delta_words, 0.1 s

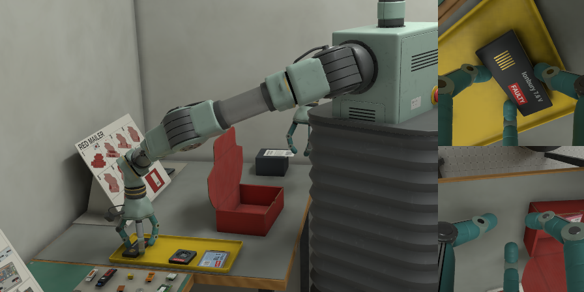R 252 570 1864, -16 97 -18, -71 -24 -67, 38, tips 0 -27 146, 23 13 147, -23 14 146. L -257 719 1515, 0 100 0, -95 0 32, 52, tips 0 38 147, 28 -17 146, -27 -17 146. Base. Camera 1520, -1 28 96, 100 5 0

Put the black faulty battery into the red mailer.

R right 0 tipaway 0 open 1t500499500i500500500m500500500 L up 3 close 15t500485496i496510498m503511497 B500500500
